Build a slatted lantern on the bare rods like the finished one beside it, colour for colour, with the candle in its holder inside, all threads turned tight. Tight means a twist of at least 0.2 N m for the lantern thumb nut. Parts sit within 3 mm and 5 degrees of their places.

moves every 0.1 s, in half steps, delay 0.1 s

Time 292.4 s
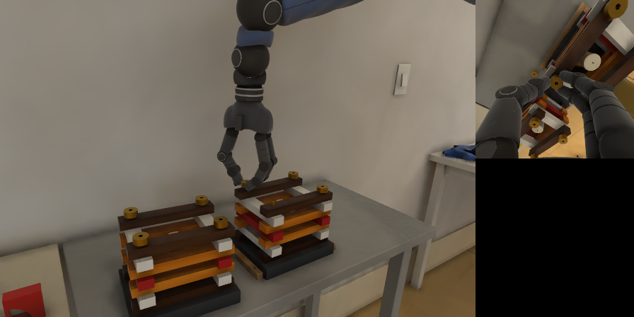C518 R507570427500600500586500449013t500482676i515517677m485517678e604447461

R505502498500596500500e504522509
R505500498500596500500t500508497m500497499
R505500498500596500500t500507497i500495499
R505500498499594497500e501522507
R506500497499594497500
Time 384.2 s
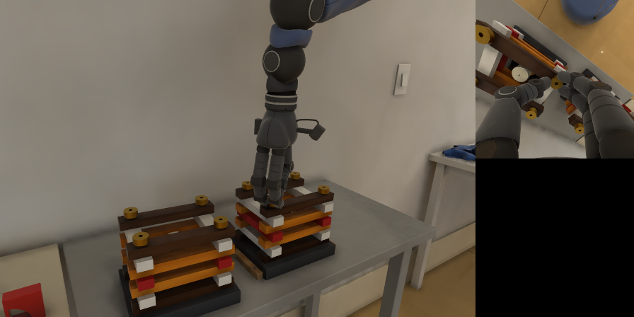C518 R522570406500600500450500413011t500482675i515513677m485518678e606442460

R497498496499530502500
R496498498500520500500t500528486i500485493
hold
Rm500471487
hold
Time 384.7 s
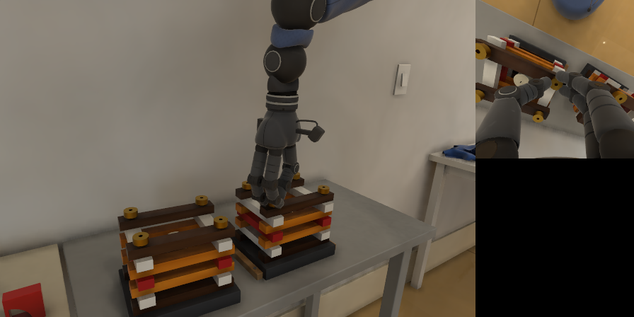C518 R523570406500600500439500421012t500482675i515512677m485520679e606442460

Rt500521490i500490495m500478491
Rt500507497i500497498m500492497
Rt500499500i500501500m500501500
Rt500498500i500502500m500502500
Rt500497500i500503500m500503500
Rt500496500i500505500m500504500
Rt500492501i500514501m500506500
Ri500517502m500506500
Rt500496501i500517502
Ri500506500m500501499
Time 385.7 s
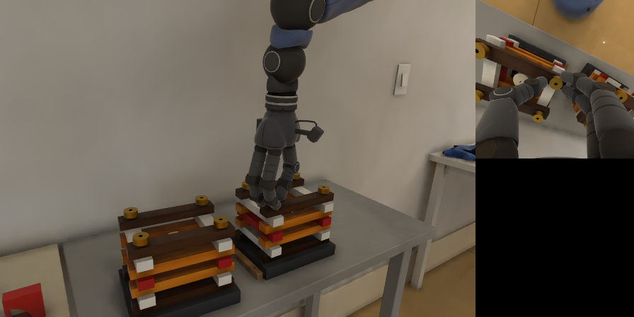C518 R522570406500600500439500421028t500473676i515522677m485526679e606443460

R501494498i500499500m500499499
R502482496
R502468496500498500500m500499500
R505454491500490500500e517474493
R507448486500480500500e520470492
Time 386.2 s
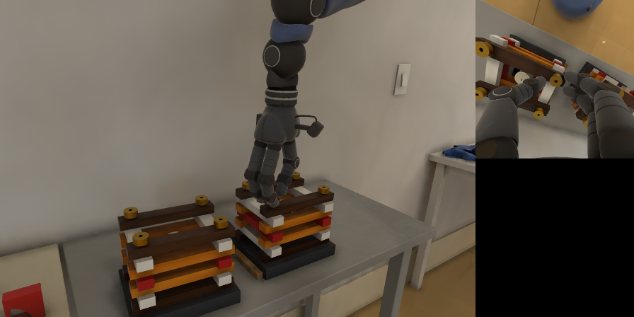C518 R522567406500600500439500421032t500472677i515527678m485527678e607441459

R509454482500472500500e514472489
R511468479500468500500
R511474479500466500500
R511476479501466498500
R511476479501466498500
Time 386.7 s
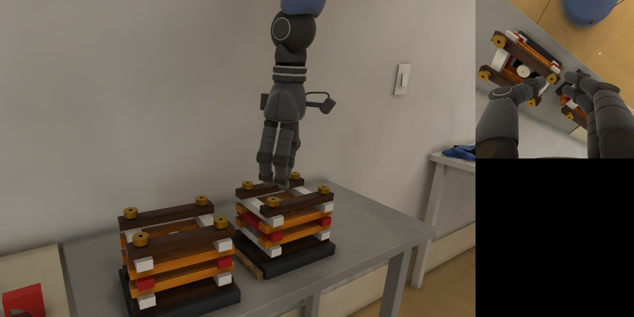C518 R525556402499600500464500407031t500472677i515526678m485526678e611432456

R511476479500466500500
R513476480500466500500e512484495
R513478480500466500500e509482491
R509480482500470500500
R506482485500478500500
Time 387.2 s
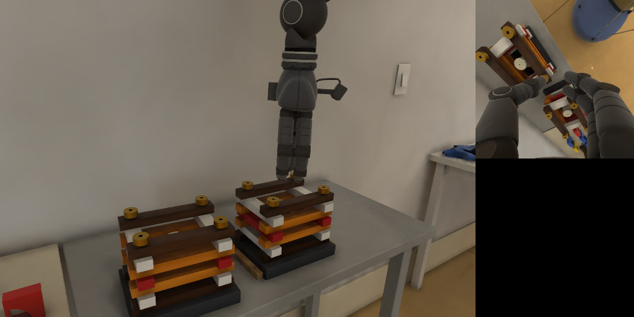C518 R528551397499600500493500400031t500472677i515526678m485526678e612428454

R503490490501488498500
hold
hold
hold
R502496496
